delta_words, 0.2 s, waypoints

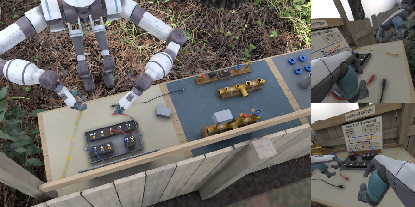R -332 1591 790, 64 75 19, 27 1 -96, 12, tips 24 35 133, 26 81 135, 9 54 93. L -120 1645 775, -32 94 -9, 49 24 84, 12, tips 24 -35 133, 26 -81 135, 9 -54 93. Base. Camera 1701, 6 89 45, 100 -6 0

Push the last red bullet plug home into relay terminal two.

R right 0 open 1t500499500i499500500m500500500 L right 3 down 5 away 7 tipaway 7 ccw 11 tipleft 8 open 1t500500500i500500500m500500500 B500500500
